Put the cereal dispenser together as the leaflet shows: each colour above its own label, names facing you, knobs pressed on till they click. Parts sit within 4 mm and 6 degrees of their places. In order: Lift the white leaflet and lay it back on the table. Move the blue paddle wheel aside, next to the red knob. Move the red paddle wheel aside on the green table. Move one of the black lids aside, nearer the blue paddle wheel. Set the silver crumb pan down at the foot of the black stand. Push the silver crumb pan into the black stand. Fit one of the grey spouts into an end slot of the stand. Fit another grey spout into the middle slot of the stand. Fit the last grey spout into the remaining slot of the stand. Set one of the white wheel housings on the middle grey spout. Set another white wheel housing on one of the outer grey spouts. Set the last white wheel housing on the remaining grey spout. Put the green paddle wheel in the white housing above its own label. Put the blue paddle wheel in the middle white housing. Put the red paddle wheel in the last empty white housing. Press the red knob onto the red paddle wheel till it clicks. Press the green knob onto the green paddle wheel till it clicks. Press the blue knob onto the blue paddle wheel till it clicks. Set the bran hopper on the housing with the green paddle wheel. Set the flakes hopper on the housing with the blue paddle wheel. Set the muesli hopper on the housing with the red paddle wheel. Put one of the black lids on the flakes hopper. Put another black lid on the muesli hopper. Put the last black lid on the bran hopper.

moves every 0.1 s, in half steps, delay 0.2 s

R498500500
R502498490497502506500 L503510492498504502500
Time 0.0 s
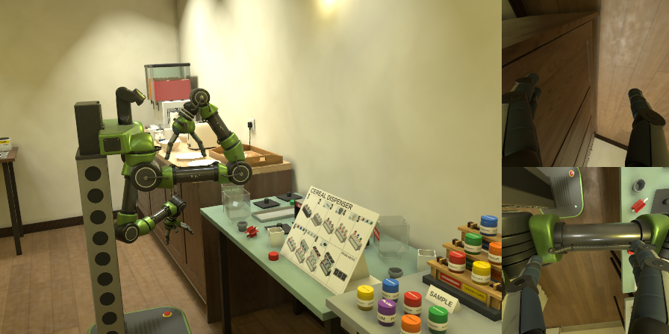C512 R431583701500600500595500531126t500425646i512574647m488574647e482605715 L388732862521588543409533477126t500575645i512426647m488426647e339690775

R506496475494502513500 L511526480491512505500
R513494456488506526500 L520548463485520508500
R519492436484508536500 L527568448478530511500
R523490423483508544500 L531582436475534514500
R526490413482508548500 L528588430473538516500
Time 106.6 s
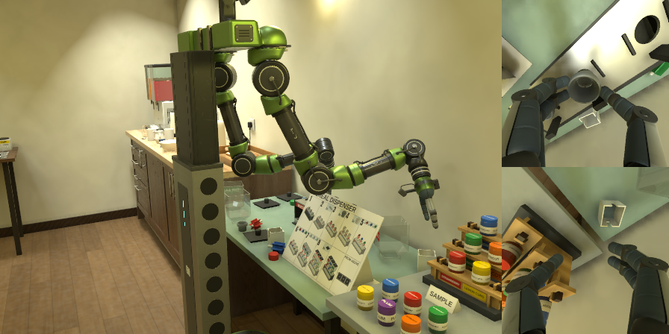C512 R648631618525597495517500598066t500458646i512541647m488541647e552595635 L578643736500600500535500594041t500529645i512470647m488471647e487601731

L498500501
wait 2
L499504502495500488500
L499508502490500476500
L497512503486498469500
L493512504488500471500
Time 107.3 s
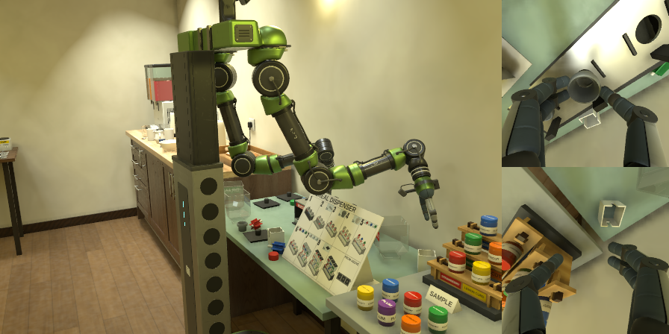C512 R648631618525597495518500598066t500458646i512541647m488541647e552595635 L578644736502600499535501594041t500529645i512470647m488471647e485602731

L490512505492500479500
L488512505
L489512503499500498500
L491512502501500504500
L500516500506500516500
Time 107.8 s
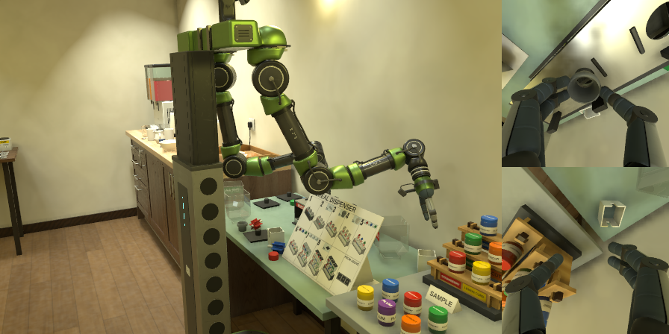C512 R648631618525597495518500598066t500458646i512541647m488541647e552595635 L578646737517598493535501594041t500529645i512470647m488471647e477603732

L507520498509500526500
L512520495511500526500t500480494
L509518497508500521500
L505512497506500514500
hold
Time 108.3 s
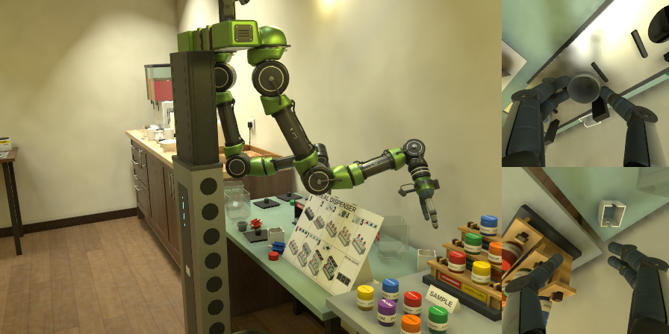C512 R648631618525597495518500598066t500458646i512541647m488541647e552595635 L579650737504600497535501594041t500529645i512470647m488471647e484602731

hold
hold
hold
hold
Lt500490498i500510498m500510498
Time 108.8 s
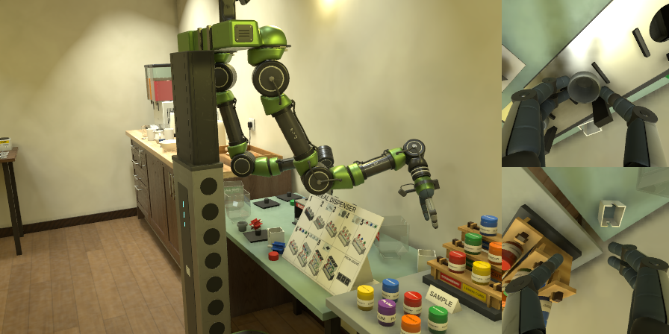C512 R648631618525597495518500598066t500458646i512541647m488541647e552595635 L579651736500600499535501594041t500529645i512470647m488471647e487601731

Lt500499500i500501500m500501500
Lt500501500i500498500m500498500
Lt500502500i500497500m500497500
Lt500503500i500496500m500496500
Lt500505500i500496500m500496500
Li500498500
hold
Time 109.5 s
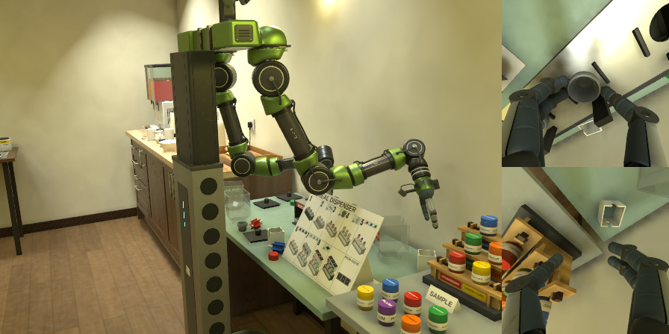C512 R648631618525597495518500598066t500458646i512541647m488541647e552595635 L579651736500600499535501594049t500532645i512466647m488467647e487601731

hold
hold
L496488501499500498500
L489466503
L464452508498500491500
L428448516496502486500
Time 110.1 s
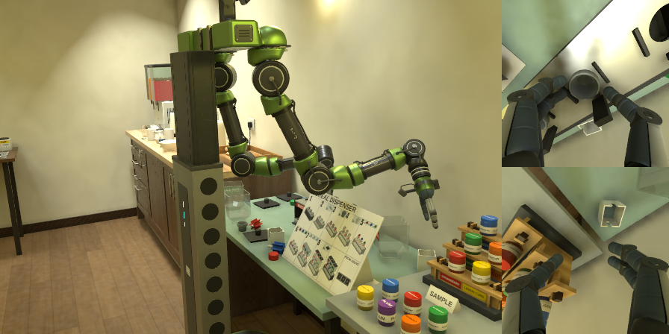C512 R648631618525597495518500598066t500458646i512541647m488541647e552595635 L579650736501600498535501594054t500536645i512465647m488465647e486601731

L393462523495502482500
L371476526494502484500
L362492530t500502501i500499500m500499500
L360502529497498495500
L362508528t500501500
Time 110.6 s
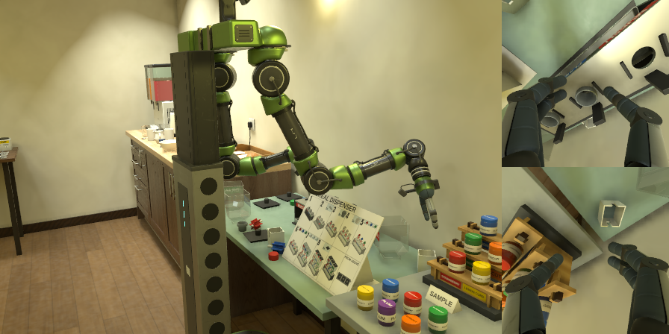C512 R648631618525597495518500598066t500458646i512541647m488541647e552595635 L558643741511599495536500593055t500537646i512464647m488464647e464603733

L365512527499496502500
L365514527499496504500
L363516524501496504500
L362518524500496506500
L363518524500494506500
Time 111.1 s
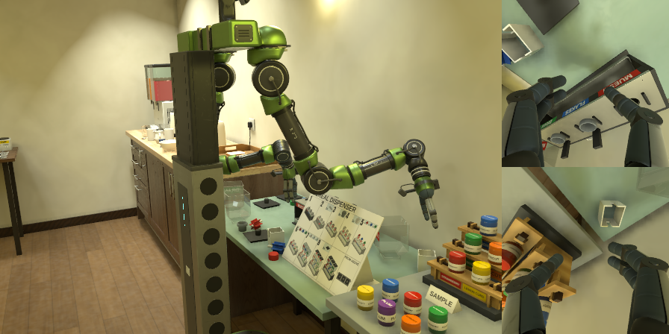C512 R648631618525597495517500598066t500458646i512541647m488541647e552595635 L535645745510599495534501594056t500537645i512464647m488464647e437599734

L363518524500494506500
L366518523500494506500
L364522522502494507500
L364524522504492507500
L365532520506492508500
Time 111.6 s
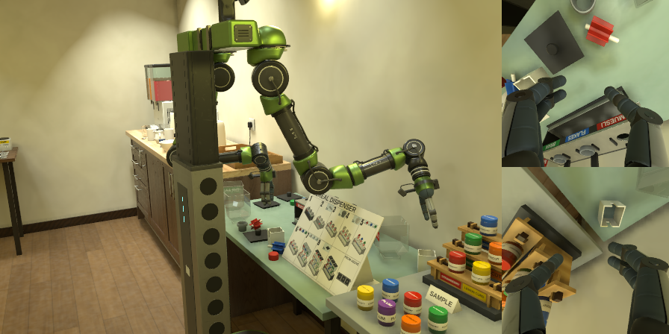C512 R648631618525597495518500598066t500458646i512541647m488541647e552595635 L509649750506600495530503595056t500537645i512464647m488464647e414587729

L367538519506490508500
L385546516506490508500
L411550513507492506500
L441550510505494504500
L467548507
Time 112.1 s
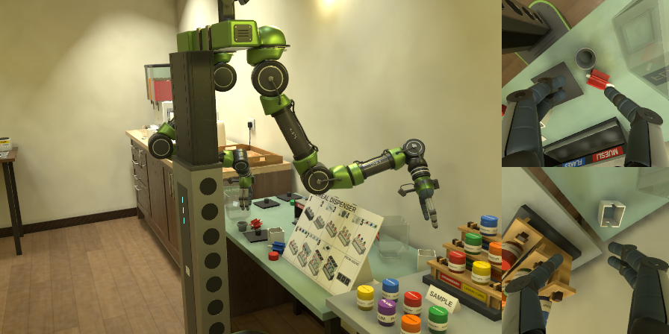C512 R648631618526597495517500598066t500458646i512541647m488541647e552595635 L486656754502600499524500597056t500537645i512464647m488464647e402574713

L484538504
L495524503
L498512501
hold
hold
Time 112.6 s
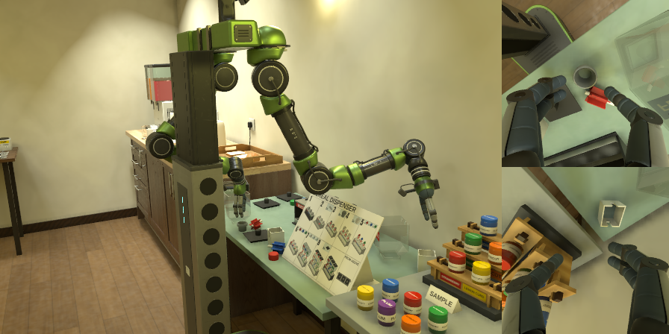C512 R648631618525597495518500598066t500458646i512541647m488541647e552595635 L482663755501600501523499597056t500537645i512464647m488464647e404574707

hold
L500524500499500502500
L501548498499502502500
L502566499
L500568500t500496500i500504500m500504500
L500552500t500495500i500505500m500505500
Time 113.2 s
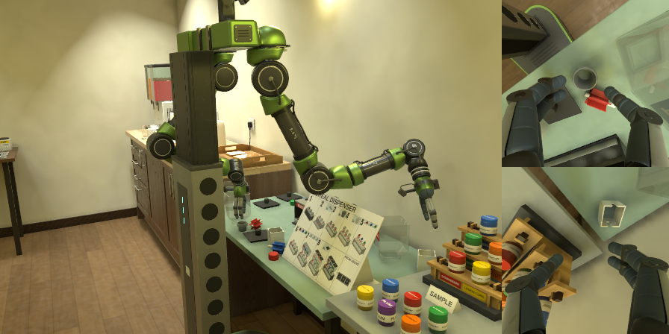C512 R648631618525597495518500598066t500458646i512541647m488541647e552595635 L482667755500600500523500597056t500537645i512464647m488464647e405576709

L498534499t500495500i500505500m500505500
Lt500495500i500505500m500505500
Lt500495500i500506500m500505500
Lt500501500i500502500m500501500
L498502499t500492498i500506498m500506498
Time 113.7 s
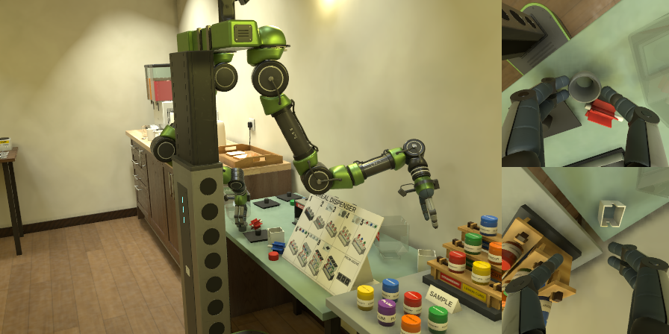C512 R648631618525597495518500598066t500458646i512541647m488541647e552595635 L482675755500600500524500597046t500532645i512469647m488469647e407578710

Lt500484495i500512497m500512497
Lt500477493i500516496m500516496
L498496499i500516496m500516496
L498476499i500517496m500517496
L501450498
L512420495498504501500
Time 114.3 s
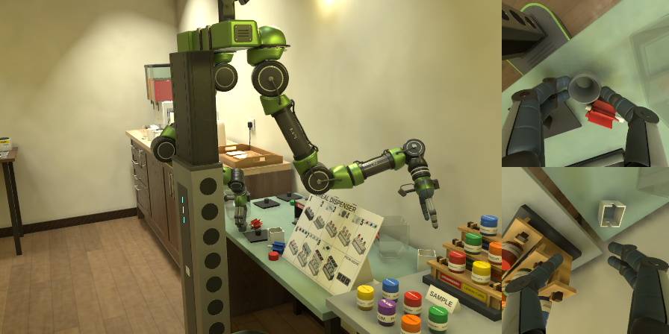C512 R648631618525597495518500598066t500458646i512541647m488541647e552595635 L482675754500600500524500597042t500530644i512471646m488471646e407578711

L528402491498506501500t500482494i500515496m500515496
L554398495496508501500t500488496i500512497m500511497
L580406499498508501500t500492498i500509498m500509498
L584428504498508499500t500509507i500497504m500496504
L564454502t500510508i500495505m500495505
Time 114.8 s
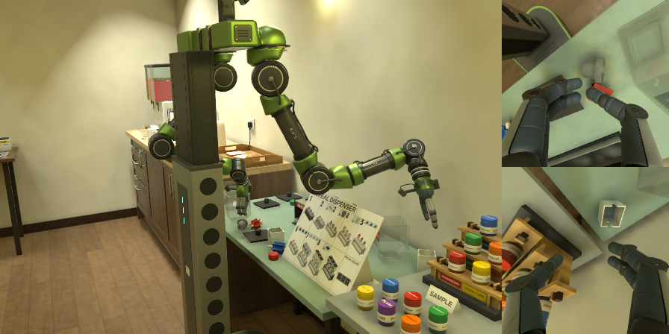C512 R648631618526597495518500598066t500458646i512541647m488541647e552595635 L487660754499600499527501596000t500507638i512490642m488490642e404578717

L533478501t500508506i500496504m500496504
Lt500500503i500501502m500501502
Lt500497501i500504501m500504501
Lt500496500i500505500m500504500
Lt500494500i500506500m500505500
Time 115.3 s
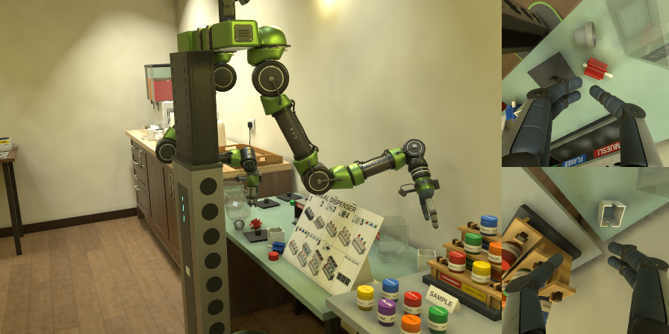C512 R648631618525597495517500598066t500458646i512541647m488541647e552595635 L497653754499600499529502596008t500513646i512488647m488488647e408582721

Lt500495500i500506500m500506500
Lt500495500m500505500
Lt500493497i500506498m500506498
Lt500485493i500512495m500511495
L494500498501500502500t500489494i500509495m500508496
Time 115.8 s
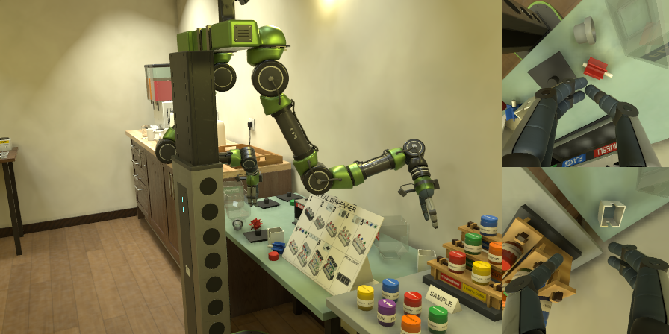C512 R648631618525597495518500598066t500458646i512541647m488541647e552595635 L497653754499600499529502596000t500507646i512495647m488494647e409582721

L489500495502500509500t500507500i500491500m500491500
L482500490504500516500t500529502i500472501m500471501
L474500488506500523500t500536502i500470501m500465501
L469500485509500528500t500530501i500471500m500472501
L465500483510500530500
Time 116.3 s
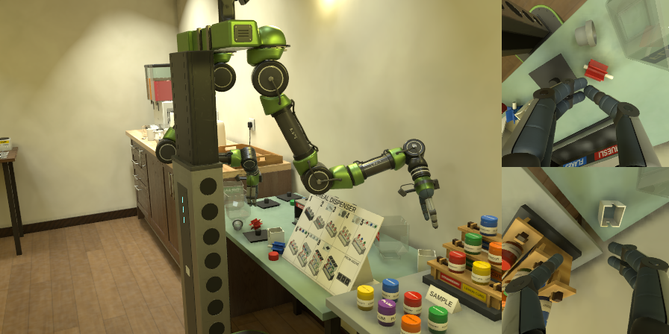C512 R648631618525597495518500598066t500458646i512541647m488541647e552595635 L495653753495600500529502596019t500519646i512483647m488482647e409583726

L465500483510500530500
L469500485509500526500i500496500
L479498487507500519500
L486498492m500499500
hold
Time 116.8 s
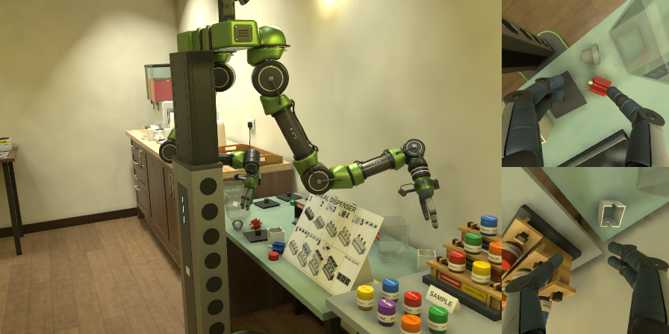C512 R648631618525597495518500598066t500458646i512541647m488541647e552595635 L489653751477597506529501596063t500541646i512461647m488461647e412586739

hold
hold
L498500499
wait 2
R506478502499492502500 L513502512505506506500
R513456504498482506500 L530504526509512511500
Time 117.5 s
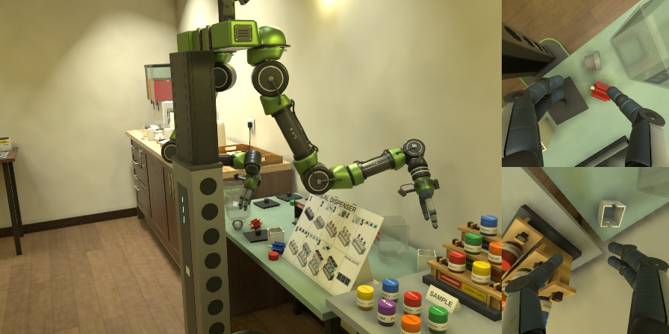C512 R648631618525597495518500598066t500458646i512541647m488541647e552595635 L488653750473596507529501596064t500541646i512460647m488460647e413586740

R525428507499470510500 L552506543516518517500
R533410510498464514500 L569506556519522520500
R536400511497460516500 L577508563522524523500
R538394511497458516500 L580508568522526525500
R536392513497456516500 L580508568523526528500
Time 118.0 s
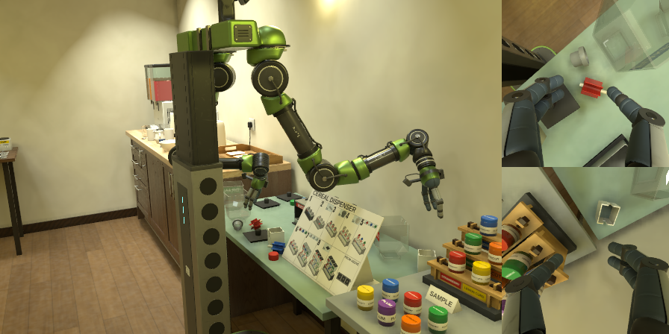C512 R652619620520598498500502600066t500458646i512541647m488541647e559592635 L497654758465592519539496592064t500541646i512460647m488460647e424593735

R536390513497454516500 L576508566522526525500
R536390513495454515500 L566506557520522523500
R536390513495454515500 L555504548516518517500
R536392513495456515500 L535502531511512512500
R534396512498456514500
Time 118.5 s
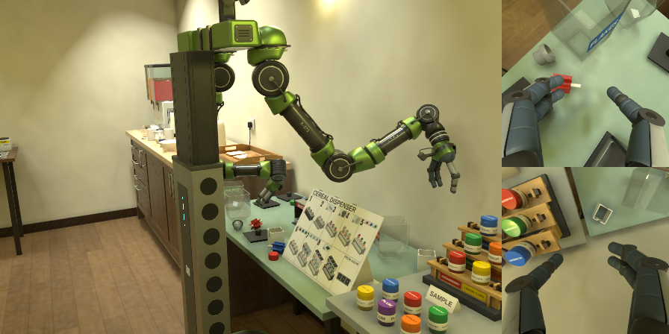C512 R660599622509600500470502595066t500458646i512541647m488541647e573583636 L511655770454581537554492584064t500541646i512460647m488460647e441600732

R528408510499462512500
R522424509499468510500
R513448506
R505472504499490504500
hold
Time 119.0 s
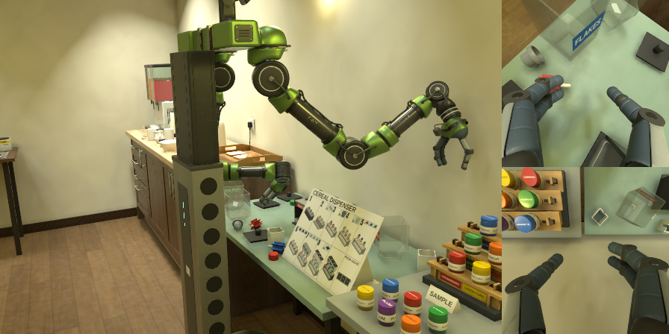C512 R665582624500600500448500585066t500458646i512541647m488541647e583573636 L513655772453579540557492582064t500541646i512460647m488460647e444600732

hold
R498496499
hold
B499500499
B493500494
B481501484
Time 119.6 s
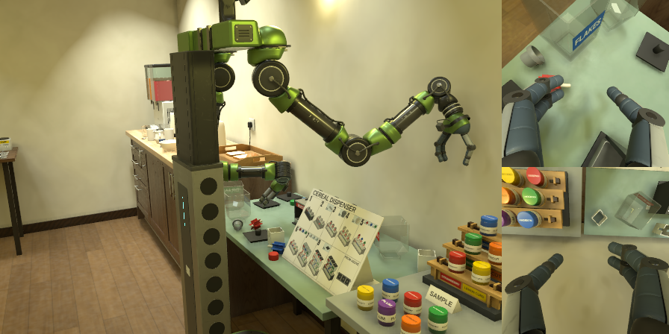C512 R666581624500600500447500585066t500458646i512541647m488541647e584572636 L513655772453579540557492582064t500541646i512460647m488460647e444600732

L496498499 B467503471
B454504460
B444505452
B437506446
B434506443
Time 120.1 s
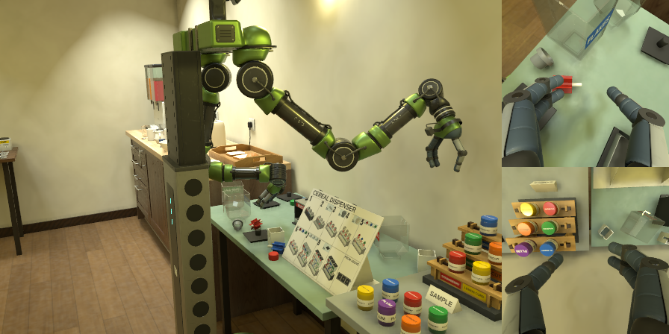C512 R642581597500600500456500590066t500458646i512541647m488541647e562573618 L507655761458579545565492575064t500541646i512460647m488460647e433600729

B435506443
B440506447
B447506453
B456504462
B468502473
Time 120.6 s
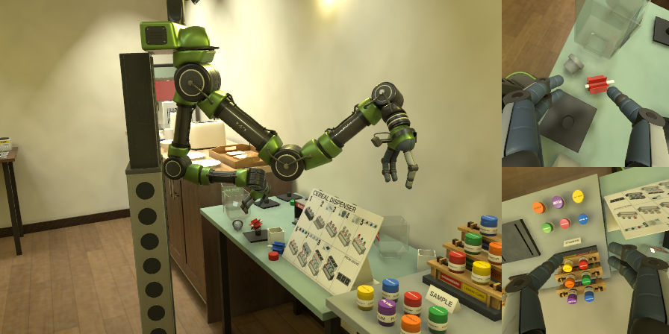C512 R593581556500600500474500597066t500458646i512541647m488541647e519572593 L492655743468579552579491561064t500541646i512460647m488460647e414600726

B483501485
hold
hold
hold
hold
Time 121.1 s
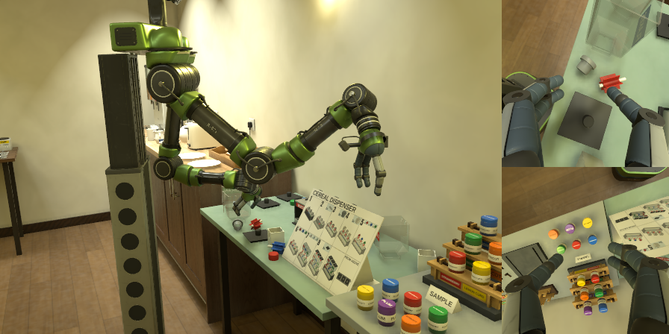C512 R579581547500600500479500598066t500458646i512541647m488541647e507572587 L488655739471579554582491557064t500541646i512460647m488460647e409600726

R490494501
hold
hold
hold
hold
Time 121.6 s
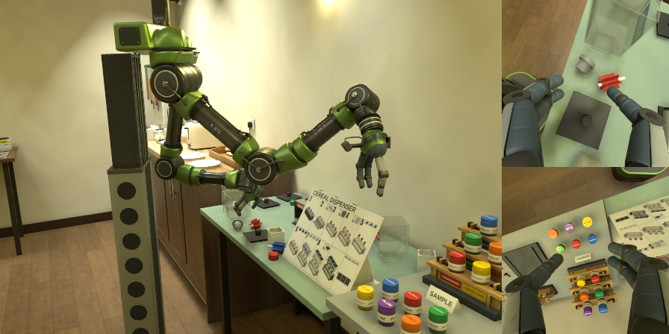C512 R579581548500600500479500598066t500458646i512541647m488541647e507572587 L487655739471579554582491557064t500541646i512460647m488460647e408600726

hold
hold
hold
hold
hold
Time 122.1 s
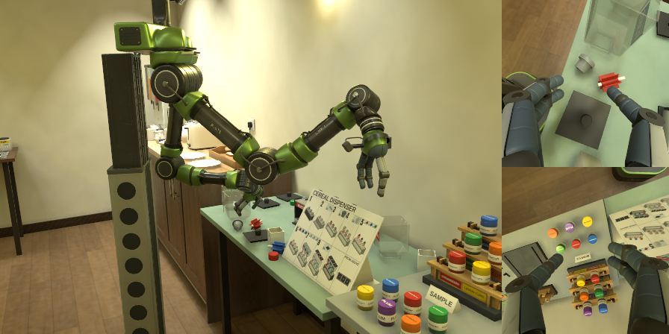C512 R579581548500600500479500598066t500458646i512541647m488541647e507572587 L488655739470579554582492557064t500541646i512460647m488460647e409600726

L493502509504508502500
L485506517510516505500
L476510526517528509500
L468514532521534511500
L464516536523540513500
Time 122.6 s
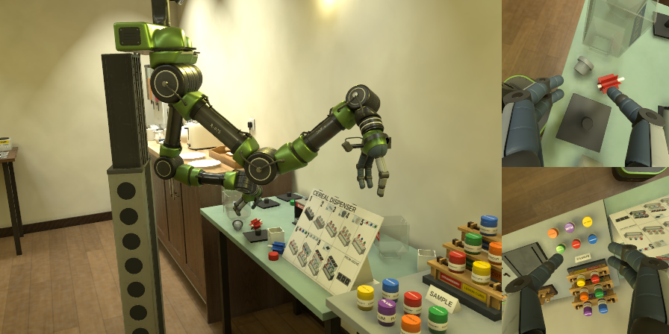C512 R579581548500600500479500598066t500458646i512541647m488541647e507572587 L487656741472576559585491551064t500541646i512460647m488460647e406600727

L464518538523542513500
L464518538525542514500
L466520536525542514500
L468520534525542514500
L470524532523542515500
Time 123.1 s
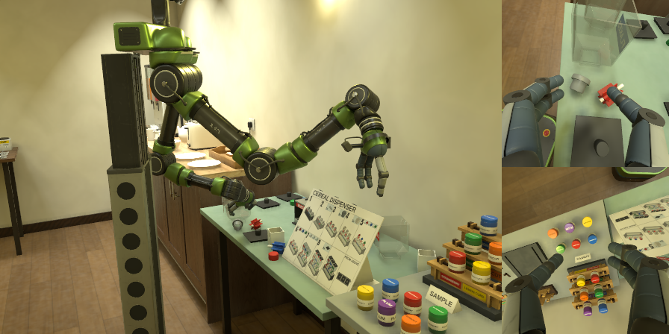C512 R579581548500600500479500598066t500458646i512541647m488541647e507572587 L480659749484563576596493525064t500541646i512460647m488460647e397596733

L476526526519536513500
L479530519517530511500
L487534513510520505500
L492536507506512504500
L496528502
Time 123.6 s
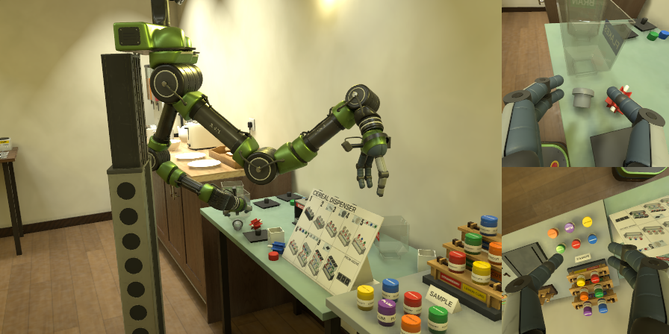C512 R579581548500600500479500598066t500458646i512541647m488541647e507572587 L476664754498552586600500502064t500541646i512460647m488460647e391593737

L498518500
L498508500
hold
hold
hold
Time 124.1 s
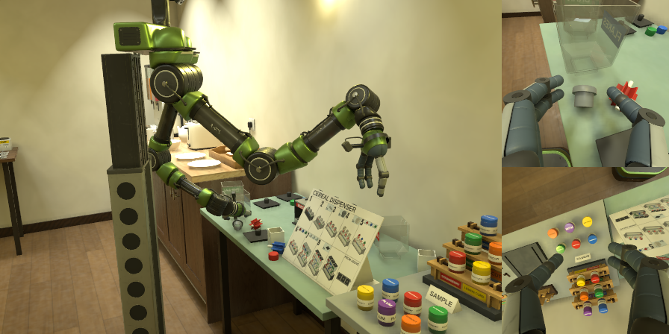C512 R579581548500600500479500598066t500458646i512541647m488541647e507572587 L476667754500551586600500500064t500541646i512460647m488460647e392593737

L500524500
L500548500500498498500
L500566500
L500566500t500496500i500504500m500504500
L498552500t500495500i500505500m500505500
L498534500t500495500i500505500m500505500
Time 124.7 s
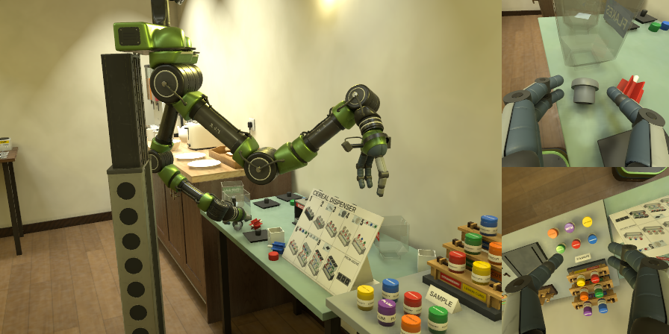C512 R579581548500600500479500598066t500458646i512541647m488541647e507572587 L476675754500551586600500501063t500541646i512461647m488461647e396595735

Lt500495500i500505500m500505500
Lt500495500i500505500m500505500
Lt500495500i500505500m500505500
Lt500495500i500505500m500506500
Lt500495500i500505500m500506500
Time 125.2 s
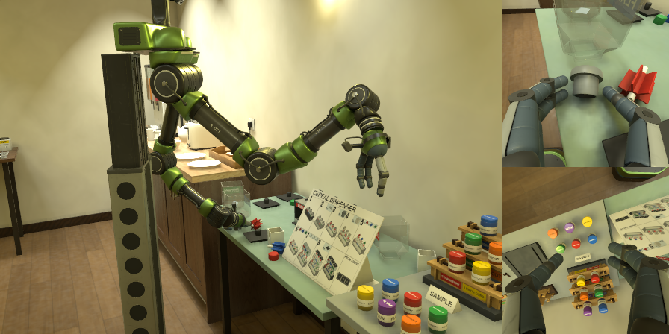C512 R579581548500600500479500598066t500458646i512541647m488541647e507572587 L476680754500551586600500501046t500532646i512469647m488469647e399596734

Lt500495500i500505500m500506500
Lt500495500i500505500m500506500
Lt500495500i500505500m500506500
Lt500495500i500505500m500506500
L498496500t500495499i500504499m500504499
